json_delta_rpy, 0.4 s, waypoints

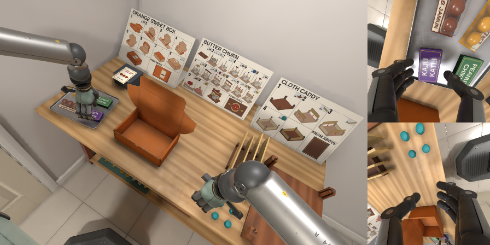R 474 -236 169, 18 10 -98, -96 23 -16, 34, tips 0 -27 145, 23 25 147, 0 25 146, -23 25 146. L 557 390 52, 0 -1 -100, 92 39 -1, 63, tips 0 41 145, 23 -39 147, 0 -39 146, -23 -39 146. Base. Camera 193 -161 828, 59 17 -79, 49 -85 19

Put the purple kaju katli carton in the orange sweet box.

{"right": {"position": {"x": -0.5, "y": -0.5, "z": 0.2}, "thumb": {"thumb_x": 0.0, "thumb_y": 0.1, "thumb_z": 0.1}, "index": {"index_x": 0.0, "index_y": -0.1, "index_z": 0.1}, "middle": {"middle_x": 0.0, "middle_y": -0.4, "middle_z": 0.0}, "ring": {"ring_x": 0.0, "ring_y": -0.1, "ring_z": 0.1}}, "left": {"position": {"x": -1.1, "y": -0.2, "z": -22.5}, "rotation": {"roll": 0.4, "pitch": -0.3, "yaw": 0.3}, "thumb": {"thumb_x": 0.0, "thumb_y": 0.4, "thumb_z": 0.0}, "index": {"index_x": 0.0, "index_y": -0.3, "index_z": 0.0}, "middle": {"middle_x": 0.0, "middle_y": -0.3, "middle_z": 0.0}, "ring": {"ring_x": 0.0, "ring_y": -0.7, "ring_z": 0.0}}}
